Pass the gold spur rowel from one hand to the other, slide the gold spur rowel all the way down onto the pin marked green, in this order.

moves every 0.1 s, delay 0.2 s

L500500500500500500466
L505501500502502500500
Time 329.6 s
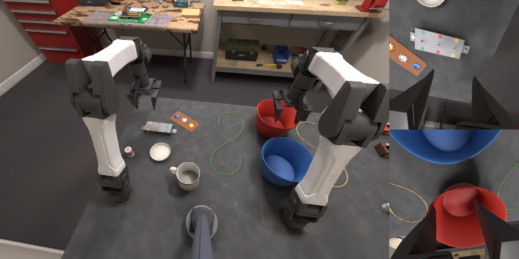C553 R593633358499600498401500514075 L446634379500600498401500514075

L513502501504505499500
L524504501507509498500
L534505501511514497500
L542505499513517496500
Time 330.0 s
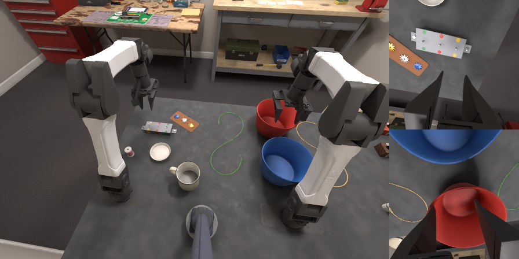C553 R593633358499600498401500514075 L449635379501600501402501517041

L545505497514518495500
L546505494514518494500
L546504491514518494500
L546505489514519493500
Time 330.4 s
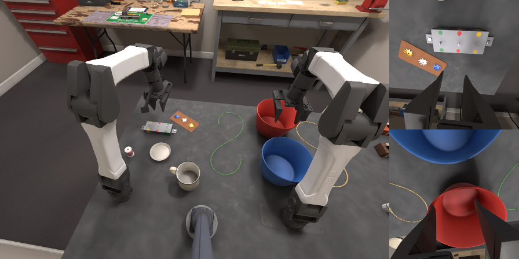C553 R593633358499600498401500514075 L463637379507599515407501536041

L547505487513519493500
L545509486511517494500
L544513485510514495500
L538517486507510496500
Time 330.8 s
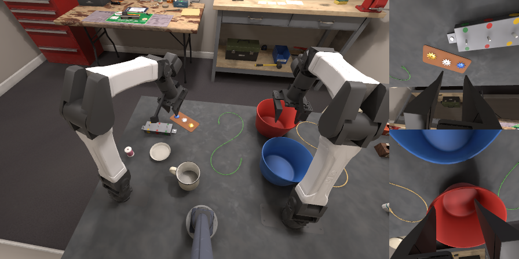C553 R593633358499600498401500514075 L478639375519594528417501555041

L530519488
L519514493
L510509497
L504505498
